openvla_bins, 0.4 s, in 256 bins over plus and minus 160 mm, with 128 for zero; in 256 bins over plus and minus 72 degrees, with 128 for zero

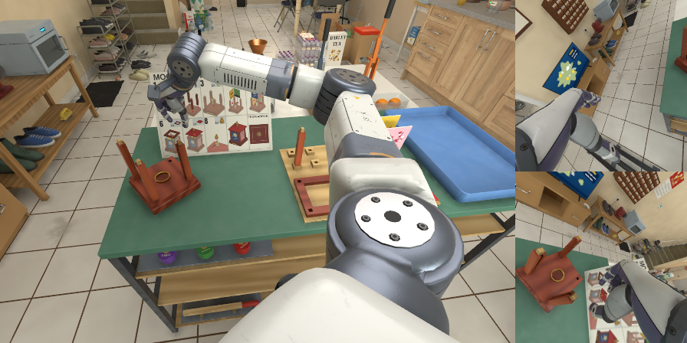R -225 -141 692, 7 60 79, -88 -34 34, 25, tips 15 19 124, 15 74 125, 6 44 75, -10 40 66, -21 39 60. L -472 113 378, 0 72 70, 81 41 -42, 96, tips 15 12 123, 21 -106 124, 4 -106 125, -13 -107 122, -28 -104 102. Base. Head -54 44. Camera 617, 0 -72 -69

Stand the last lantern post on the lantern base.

204 120 137 118 113 119 65 128 128 128 128 128 128 128 128 128 128 128 128 128 128 128 128 128 128 128 128 128 255 128 128 128 128 128 128 128 128 128 128 128 128 128 128 128 128 128 128 128 128
